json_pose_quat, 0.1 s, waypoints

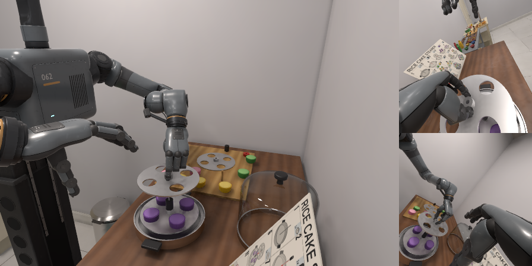R 436 -290 332, 25 44 -86, 44 75 50, 96, tips 17 -13 122, 29 106 123, 6 107 125, -18 107 121. L 479 -44 183, -10 -5 -99, -47 88 0, 8, tips 16 -29 123, 25 -63 125, 6 -45 63, -14 -43 57. Base. Camera 705 -627 544, -22 91 -35, 97 24 1
{"right": {"position": [0.436, -0.290, 0.332], "rotation": [0.067, 0.252, 0.932, 0.253], "gripper": 0.096, "thumb": [0.017, -0.013, 0.122], "index": [0.029, 0.106, 0.123], "middle": [0.006, 0.107, 0.125], "ring": [-0.018, 0.107, 0.121]}, "left": {"position": [0.479, -0.044, 0.183], "rotation": [0.056, 0.241, -0.969, 0.012], "gripper": 0.008, "thumb": [0.016, -0.029, 0.123], "index": [0.025, -0.063, 0.125], "middle": [0.006, -0.045, 0.063], "ring": [-0.014, -0.043, 0.057]}, "base": [0.000, 0.000, 0.000]}

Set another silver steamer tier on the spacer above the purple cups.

{"right": {"position": [0.436, -0.289, 0.331], "rotation": [0.067, 0.256, 0.931, 0.250]}, "left": {"position": [0.479, -0.044, 0.180], "rotation": [0.057, 0.241, -0.969, 0.012], "gripper": 0.000, "thumb": [0.021, -0.046, 0.118], "index": [0.024, -0.047, 0.119], "ring": [-0.013, -0.042, 0.057]}}
